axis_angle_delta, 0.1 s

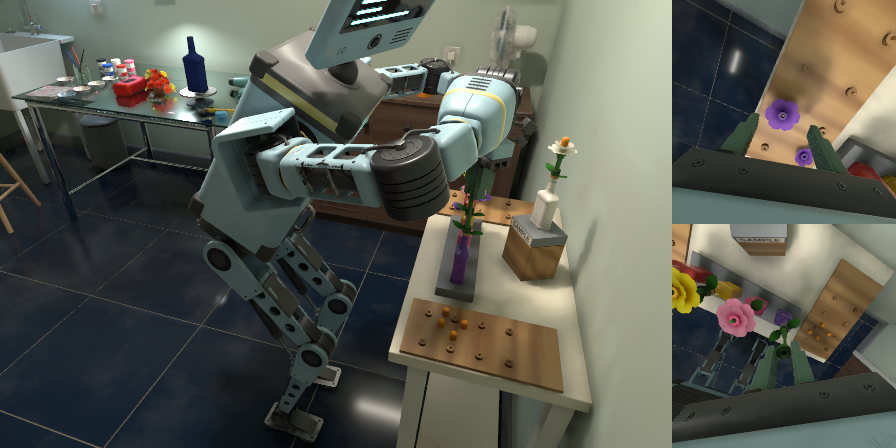R 451 -119 1036, 0 -2 -100, 65 -76 1, 20. L 488 302 845, 0 0 -100, 23 -97 0, 67. Base. Camera 429 -973 1479, -25 80 -55, 95 31 1

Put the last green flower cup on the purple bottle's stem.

right position: 0.0 0.0 0.0; gripper: 1.5
left position: 0.0 0.2 -0.8; rotation: 0.14 -0.43 0.89 1.1
